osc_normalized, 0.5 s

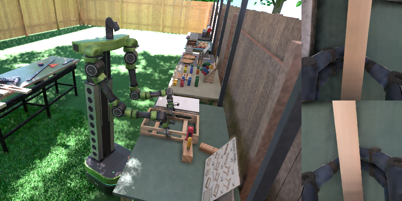R 619 65 826, 29 10 -95, 34 -94 1, 12, tips 0 -15 143, 12 15 145, -12 15 145. L 509 369 825, 29 11 -95, 34 -94 0, 12, tips 0 15 144, 12 -14 145, -12 -14 146. Base. Camera 1194 -1224 1867, -46 76 -46, 84 54 6

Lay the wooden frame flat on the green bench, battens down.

[-0.002, -0.001, -0.015, 0.000, 0.000, 0.000, 1.00, 0.000, -0.001, 0.009, 0.000, -0.009, -0.002, 0.000, -0.003, -0.006, 0.000, -0.001, -0.016, 0.000, 0.000, 0.000, 0.99, 0.000, 0.000, 0.000, 0.000, 0.000, 0.000, 0.000, 0.000, 0.000, 0.000, 0.000, 0.000]
